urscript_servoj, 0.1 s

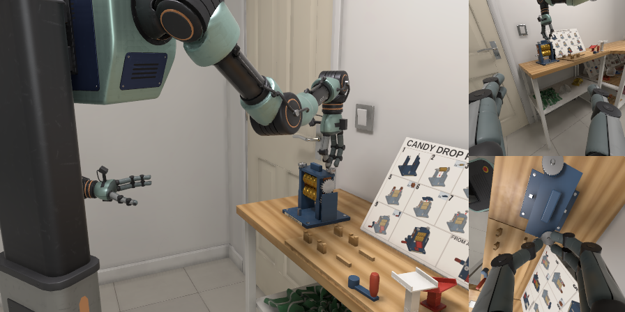R joints 42 11 64 8 -105 5, 614 -329 1040, 0 -1 -100, 98 -18 0, 11, tips 0 -15 145, 12 14 146, -12 13 147. L joints -12 24 64 -54 79 132, 373 226 931, 44 -90 -2, -88 -43 -19, 126, tips 0 75 145, 12 -74 147, -12 -74 147. Torso joints 886. Base. Camera -523 -693 1339, 83 51 -23, 52 -85 -2
servoj([0.7249, 0.1853, 1.1133, 0.1348, -1.8411, 0.0943]) # right
rq_move(233) # right
set_thumb([0.000, -0.015, 0.145]) # right
set_index([0.012, 0.014, 0.146]) # right
set_middle([-0.012, 0.013, 0.147]) # right
servoj([-0.2122, 0.4182, 1.1088, -0.9360, 1.3755, 2.3076]) # left
rq_move(0) # left
set_thumb([0.000, 0.075, 0.145]) # left
set_index([0.012, -0.074, 0.147]) # left
set_middle([-0.012, -0.074, 0.147]) # left
set_torso([0.886])
set_base([0.000, 0.000, 0.0000])

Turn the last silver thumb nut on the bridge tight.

servoj([0.7213, 0.1888, 1.1183, 0.1400, -1.8400, -0.3590]) # right
rq_move(232) # right
set_thumb([0.000, -0.014, 0.145]) # right
set_index([0.012, 0.014, 0.147]) # right
